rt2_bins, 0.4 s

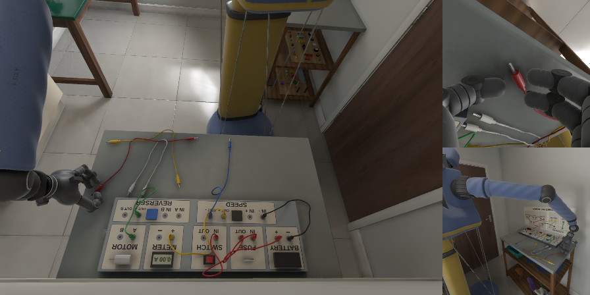R 613 -795 17, -25 28 -93, -93 -32 15, 22, tips 0 -23 158, 15 21 160, -15 21 160. Base. Camera 961 -482 793, -49 17 -86, 21 97 8

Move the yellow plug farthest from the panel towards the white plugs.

0 128 129 165 128 128 128 219 128 128 128 128 128 128 128 128 128 128 128 128
